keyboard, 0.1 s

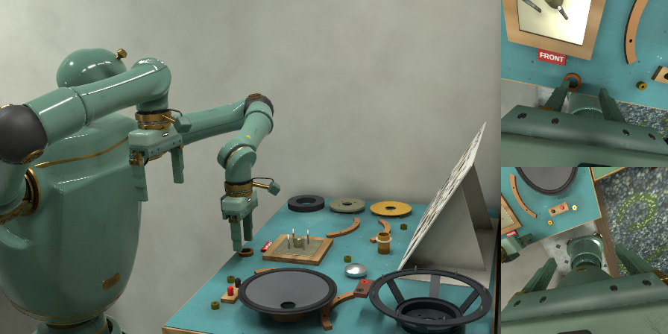R -203 352 1170, 0 100 0, -48 0 -88, 110. L -57 569 1384, 0 100 -1, -37 -1 -93, 56. Base. Camera 616, -2 27 96, 100 7 0

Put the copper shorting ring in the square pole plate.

-
